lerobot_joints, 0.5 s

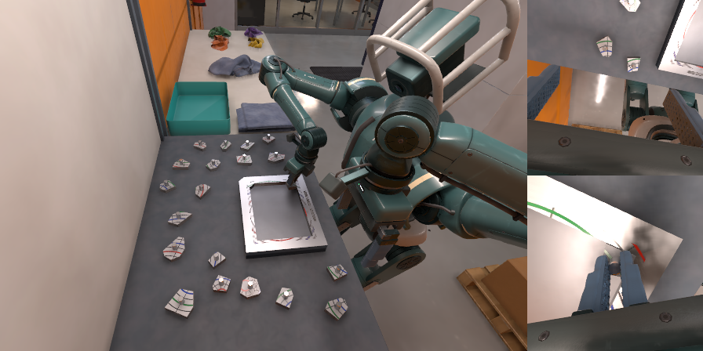R joints 104 24 -109 138 -95 85 -14, 275 -103 56, 14 -18 -97, -80 -60 -1, 13. L joints 6 124 28 118 -43 99 -141, 285 303 325, 0 0 -100, 0 -100 0, 110. Torso joints 373. Base. Camera 502 551 693, -14 -72 -68, -99 13 6
{"right_j1.pos": 103.7, "right_j2.pos": 24.0, "right_j3.pos": -108.6, "right_j4.pos": 138.1, "right_j5.pos": -94.9, "right_j6.pos": 84.7, "right_j7.pos": -14.0, "right_grip.pos": 11, "left_j1.pos": 5.8, "left_j2.pos": 124.2, "left_j3.pos": 28.4, "left_j4.pos": 118.4, "left_j5.pos": -43.2, "left_j6.pos": 98.9, "left_j7.pos": -140.5, "left_grip.pos": 100, "t1.pos": 373.3, "forward.pos": 0.0, "left.pos": 0.0, "turn_left.pos": 0.0}

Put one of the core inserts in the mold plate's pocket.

{"right_j1.pos": 103.4, "right_j2.pos": 23.8, "right_j3.pos": -109.0, "right_j4.pos": 138.1, "right_j5.pos": -95.6, "right_j6.pos": 84.7, "right_j7.pos": -13.7, "right_grip.pos": 23, "left_j1.pos": 5.8, "left_j2.pos": 124.2, "left_j3.pos": 28.4, "left_j4.pos": 118.4, "left_j5.pos": -43.2, "left_j6.pos": 98.9, "left_j7.pos": -140.5, "left_grip.pos": 100, "t1.pos": 373.3, "forward.pos": 0.0, "left.pos": 0.0, "turn_left.pos": 0.0}
